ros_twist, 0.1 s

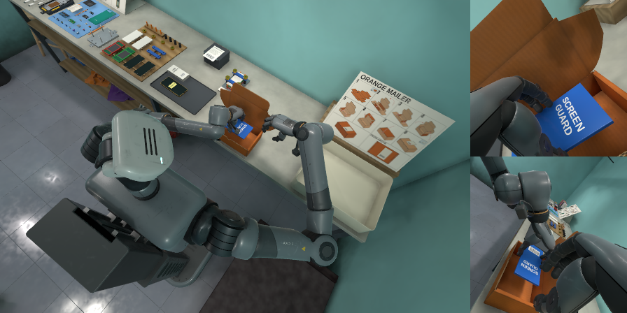R 522 -157 1033, 6 25 -97, 18 95 25, 35, tips 17 21 124, 26 73 125, 6 73 125, -15 73 121. L 547 21 913, 8 0 -100, -100 2 -8, 71, tips 17 -4 124, 27 -90 125, 6 -93 124, -16 -85 121. Base. Camera 4 -237 1775, 41 17 -89, 55 -83 10

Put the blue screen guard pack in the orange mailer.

right_twist: {linear: {x: 0.000, y: 0.000, z: 0.000}, angular: {x: 0.00, y: 0.00, z: 0.00}}
right_gripper: {position: 0.036}
right_thumb: {thumb_x: 0.000, thumb_y: 0.000, thumb_z: 0.000}
right_index: {index_x: 0.000, index_y: 0.000, index_z: 0.000}
right_middle: {middle_x: 0.000, middle_y: 0.000, middle_z: 0.000}
right_ring: {ring_x: 0.000, ring_y: 0.000, ring_z: 0.000}
left_twist: {linear: {x: 0.024, y: -0.029, z: -0.126}, angular: {x: 0.00, y: 0.00, z: 0.00}}
left_gripper: {position: 0.056}
left_thumb: {thumb_x: 0.000, thumb_y: 0.000, thumb_z: 0.000}
left_index: {index_x: 0.000, index_y: 0.000, index_z: 0.000}
left_middle: {middle_x: 0.000, middle_y: 0.000, middle_z: 0.000}
left_ring: {ring_x: 0.000, ring_y: 0.000, ring_z: 0.000}
cmd_vel: {linear: {x: 0.000, y: 0.000}, angular: {z: 0.00}}
